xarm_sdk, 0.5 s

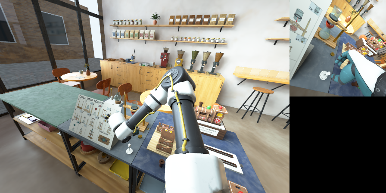R 397 -459 896, 0 -1 -100, 1 -100 1, 38, tips 15 21 125, 24 73 125, 7 73 126, -10 40 66, -22 39 60. Base. Head -57 23. Camera 84 -83 1416, 46 -77 -43, -84 -54 7
arm.set_servo_cartesian([397.3, -459.0, 896.1, 179.3, 0.0, 0.3])
arm.set_gripper_position(332)
arm.move_thumb(15.3, 20.6, 124.8)
arm.move_index(23.7, 73.4, 125.2)
arm.move_middle(6.6, 72.9, 125.6)
arm.move_ring(-10.1, 40.4, 65.9)
arm.move_little(-21.8, 39.5, 59.5)
base.move(0.0, 0.0, 0.0)
head.move(-57.3, 22.8)

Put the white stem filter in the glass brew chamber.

arm.set_servo_cartesian([391.9, -452.8, 882.8, 180.1, 0.1, -1.8])
arm.set_gripper_position(335)
arm.move_thumb(15.4, 20.3, 124.8)
arm.move_index(23.6, 73.3, 125.5)
arm.move_middle(6.6, 73.1, 125.7)
arm.move_ring(-9.5, 40.0, 65.3)
arm.move_little(-21.3, 39.7, 58.7)
head.move(-57.2, 22.8)
